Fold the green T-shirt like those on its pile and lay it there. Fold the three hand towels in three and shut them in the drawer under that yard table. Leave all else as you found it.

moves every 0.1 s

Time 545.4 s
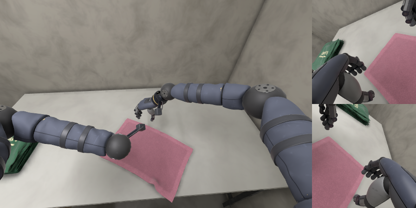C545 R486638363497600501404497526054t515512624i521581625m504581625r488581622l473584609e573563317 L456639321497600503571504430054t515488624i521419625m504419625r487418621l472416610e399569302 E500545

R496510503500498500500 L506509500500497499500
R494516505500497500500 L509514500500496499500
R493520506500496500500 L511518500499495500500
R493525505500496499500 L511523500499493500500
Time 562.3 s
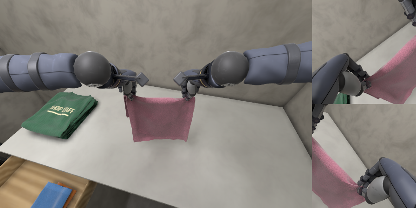C545 R528583346496599513475487596001t514531623i521546624m503548626r488547622l472549610e612518286 L478583345502599514477514404001t517465625i521448626m503449625r487453622l472451610e394536298 E500545

R499500500 B505500571
B506500575
B506500577
B506501579
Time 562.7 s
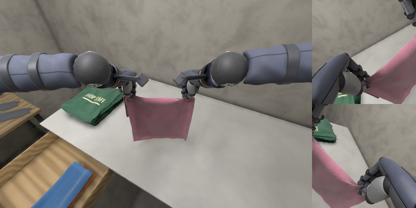C545 R528583346496599513475487596000t514532623i521546624m504548626r488547622l472549610e612518285 L478583345502599514477514404001t516465625i521448626m503449625r487453622l472451610e394536299 E500545

B507501581
B507501583
B507501583
L499499499 B507501583
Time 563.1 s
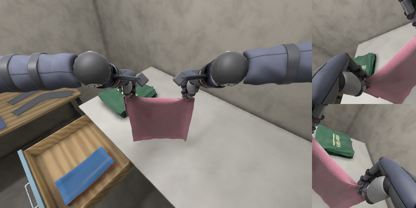C545 R528583346496599513475487596000t515532623i521547624m504547626r488547622l472549610e612518285 L478583345502599513477514404001t516465625i521448626m503449625r487453622l472451610e394536298 E500545

B507501583
B506501582
B506501580
B506501578
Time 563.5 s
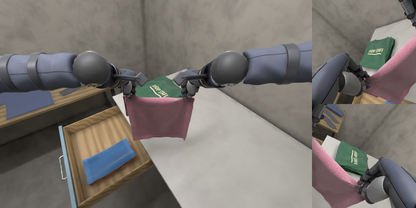C545 R528583346497599513475487596000t515532623i521547624m504547625r488547622l472549610e612518285 L478583345502599514477514404001t515465625i521448626m503449625r487453622l472451610e394536298 E500545

B507501576
B506501573
B506501570
B505501566
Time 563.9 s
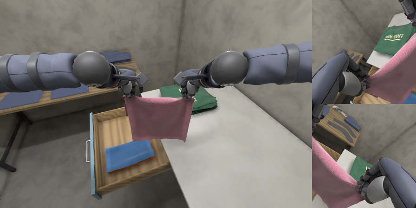C545 R528583346497599513475487596000t516532623i521547624m504546625r488547622l472549610e612518286 L478583345502599513477514404001t515465625i521448626m503448625r487453622l472451610e394536298 E500545

B505501562
L501500499 B504501557
B504500552
B504500547
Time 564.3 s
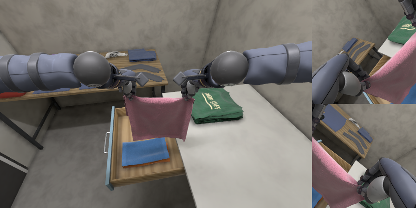C545 R528583346497599513475487596000t516532623i521547624m504546625r488547622l472549610e611518287 L478583345503599514477514404001t514465625i521448626m503448626r487453622l472451610e393536297 E500545

B503500542
R501500500 B503500537
B502500531
L501499500 B502500524
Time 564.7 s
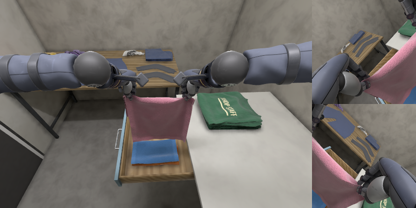C545 R528583346497599513475487596000t516532623i521547624m504546625r488547622l472549610e611518288 L478583345503599514477514404001t514465625i521448626m503448626r487453622l472451610e392536296 E500545

R501500499 B501500517
R502500499 L502500500 B501500511
hold
hold
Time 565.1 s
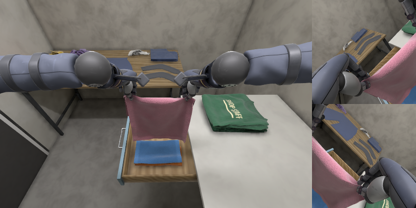C545 R528583346497599513475487596000t516532623i521547624m504546625r488547622l472549610e610518289 L478583345502599514477514404001t514465625i521448626m503448626r487453622l472451610e392536296 E500545

hold
hold
hold
hold
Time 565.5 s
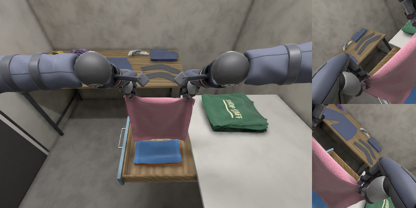C545 R528583346496599513475487596000t516532623i521547624m504546625r488547622l472549610e610518289 L478583345502599514477514404001t514465625i521448626m503448626r487453622l472451610e392536296 E500545

hold
hold
hold
hold
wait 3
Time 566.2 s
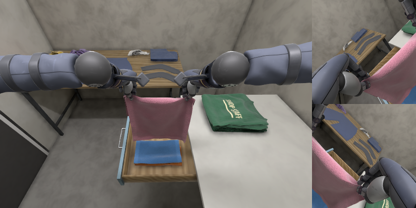C545 R528583346496599513475487596000t516532623i521547624m504546625r488547622l472549610e610518289 L478583345502599514477514404001t514465625i521448626m503448626r487453622l472451610e392536296 E500545

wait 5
R500502503 L500502503
R500504507 L500504507
R500507511 L500507510
R499510514 L499510513
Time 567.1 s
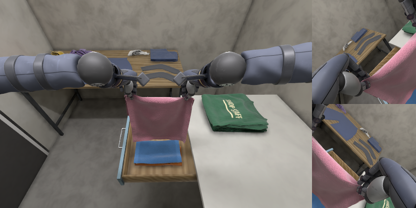C545 R528585349496599513475487596000t516532623i521547624m504546625r488547622l472549610e609519291 L478585348502599513477514404001t514465625i521448626m503448626r487453622l472451610e392538297 E500545

R499512516 L499513515
R499513516 L500514516
R499515516 L499515516
R500516515501499500500 L499515515500499499500
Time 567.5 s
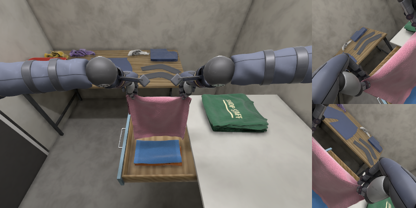C545 R528591356497599512475487596000t516532623i521547624m504546625r488547622l472549610e607523295 L478591355502599513477514404001t514465625i521448626m503448626r487453622l472451610e394541299 E500545

R500516515e494507508 L499516514
R500517513 L500517513
R499518512 L499519511e504508504
R499519511 L499519510e503506503
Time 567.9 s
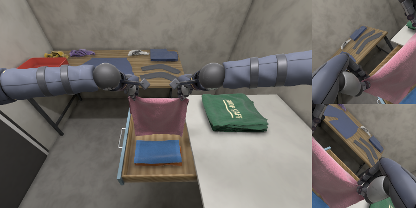C545 R527599362497599513474486596000t516532623i521547625m504546625r488547622l472549610e604527299 L478598361503599513478514403001t514465625i521448626m503448626r487453622l472451610e395545300 E500545

R499519509 L500520508
R500520506 L500521507
R500521505 L499521505
R499522504 L499521504
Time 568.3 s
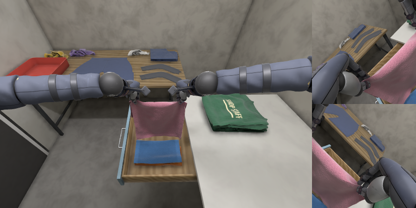C545 R527608365496599513474486596000t516532623i521547625m504546625r488547622l472549610e603533302 L477608364503599513478514404001t514465625i521448626m503448626r487453622l472451610e396550302 E500545

R499521503e497512506 L499521504
R500521502e495510506 L500522503
R500521501 L500522500
R500521497 L500520497
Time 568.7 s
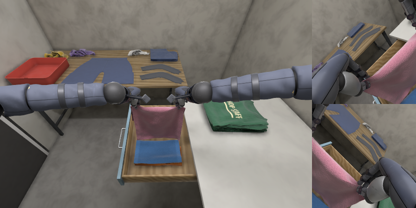C545 R527617366497599513474486596000t516532623i521547625m504546625r488547622l472549610e601538304 L477618365503599513478514403001t514465625i521448626m503448626r487453622l472451610e398556303 E500545

R500515490 L500515490
R500511483 L500511482
R501509479 L500509479e495505496
R500509479 L500509479e497504497
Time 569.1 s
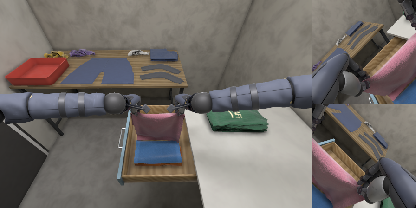C545 R527623360496599513474486596000t516532623i521547625m504546625r488547622l472549610e603543304 L477623359503599513478514404001t514465625i521448626m503448626r487453622l472451610e396559301 E500545

R500511481 L500510481e497505497
R500513482499499500500 L500513482499500500500e497507497
R501514483 L500514483e499508498
R501514483499500499500 L501513483499500500500
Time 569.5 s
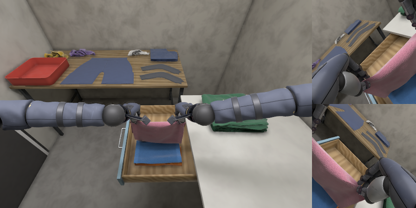C545 R527629352496599513474487596000t516532623i521547624m504546625r488547622l472549610e605547303 L477629351503599513478513403001t514465625i521448626m503448626r487453622l472451610e395562300 E500545

R500514483 L501514483
R500514483498500500500 L500515483498500501500
R500514484e500509500 L499515484
R500515484e499508501 L500515484
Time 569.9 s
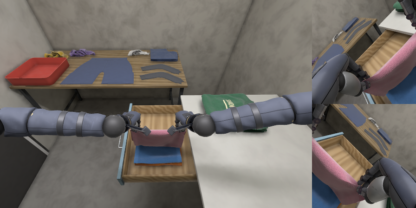C545 R527635344497599511474489596000t516532623i521547624m504546625r488547622l472549610e606552303 L478635343502599511477511403001t514465625i521448626m503448626r487453622l472451610e394566299 E500545

R500515484499500500500 L500515484499499500500
R500515483 L500515484
R500515483499500499500 L501515483499500500500
R501515484499500499500 L501515483
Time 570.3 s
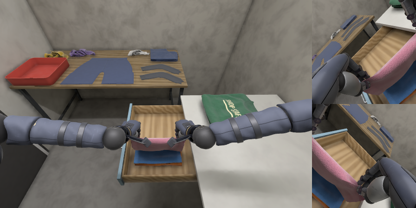C545 R527642337497599510474490596000t516532623i521547624m504546625r488547622l472549610e606557303 L478642336502599510478510403001t514465625i521448626m503448626r487453622l472451610e394572298 E500545

R500514484 L500515484499500501500
R500514483499500500500 L500514484e500507499
R500515484498500500500 L500514484499500500500e501507499
R500515484e504520494 L500515484498500500500
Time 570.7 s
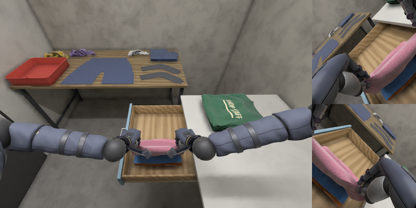C545 R528648330498600508474492596000t516532623i521547624m504546625r488547622l472549610e606562302 L478648329502600509478509403001t514465625i521448626m503448626r487453622l472451610e395575297 E500545

R500514485e504521493 L500514485
R501512487 L501512487
R501509490499500500500 L501510489
R500507493 L500507493499500500500
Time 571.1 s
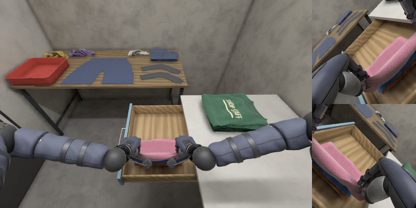C545 R528654324498600507474493596000t516532623i521547624m504546625r488547622l472549610e607569300 L478654323502600507478508403001t514465625i521448626m503448626r487453622l472451610e395580296 E500545

R500504496 L500503496
L500501499
L500500500
hold
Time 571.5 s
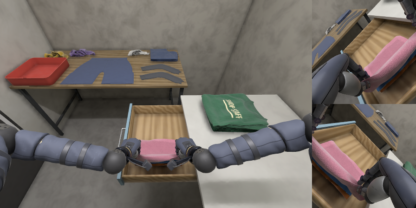C545 R528655323498600507474493596000t516532623i521547624m504546625r488547622l472549610e607570300 L478655322502600507478507403001t514465625i521448626m503448626r487453622l472451610e395580295 E500545

hold
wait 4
R500503501499500499500 L500503501
R500506503 L500506503499500501500
R500509504498499499500 L500509504497500501500
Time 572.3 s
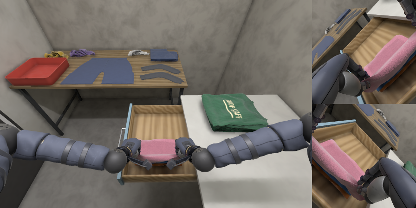C545 R528657324499600505474494596000t516532623i521547624m504546625r488547622l472549610e606571300 L478657323501600505478505403001t514465625i521448626m503448626r487453622l472451610e396581295 E500545

R500512506496499499500 L500512506496500501500
R500514508495500499500 L500514507496500501500
R500514509495500498500e491499507 L500515509495500501500
R500514510495500498500e489498508 L500515510495500501500
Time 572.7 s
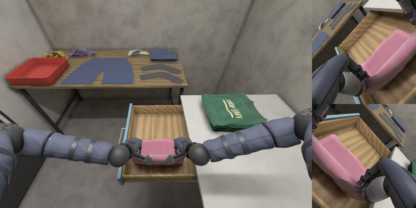C545 R528663327501600498473502596000t516532623i521547624m504546625r488547622l472549610e603571302 L478663326499600498478498402001t514465625i521448626m503448626r487453622l472451610e398582297 E500545

R500514512495500499500 L501514511495500501500
R500514512494500499500 L501513512494500502500
R500513512494499498500 L501513513493501502500e511496509
R501512513494499498500e491502505 L500512514494501501500t505465484e511495509
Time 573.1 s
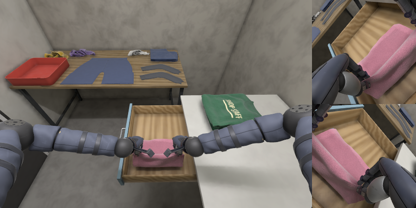C545 R528669332504599489473511596000t516532623i521547624m504546625r488547622l472549610e599571305 L478669331497599489477488403001t514465625i521448626m503448626r487453622l472451610e402582300 E500545

R500512514493499498500e493505503 L500512514494501501500
R500512514493499498500 L500512513493501502500
R500512514494499498500 L500511514494501502500
R500511515494499498500 L500511515494501502500
